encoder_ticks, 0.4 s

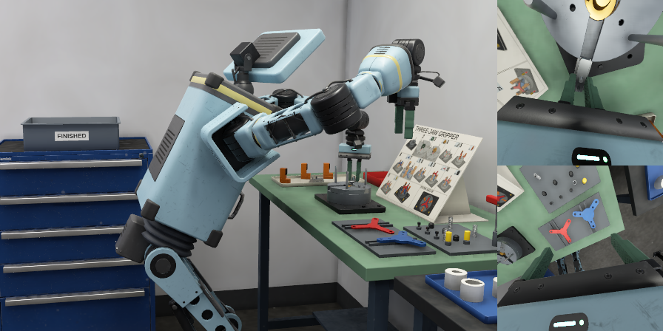R joints 152 62 -95 92 -72 114 -131, 462 -401 309, 1 0 -100, -27 -96 0, 110. L joints 129 27 -107 85 102 -81 115, 564 147 78, 0 1 -100, -86 51 1, 18. Torso joints 406. Base. Camera -326 -1887 487, 23 96 -17, 97 -24 1
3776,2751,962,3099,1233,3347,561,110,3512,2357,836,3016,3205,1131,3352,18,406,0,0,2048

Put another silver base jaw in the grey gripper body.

3776,2751,962,3099,1233,3347,561,110,3511,2355,837,3021,3204,1133,3358,9,406,0,0,2048
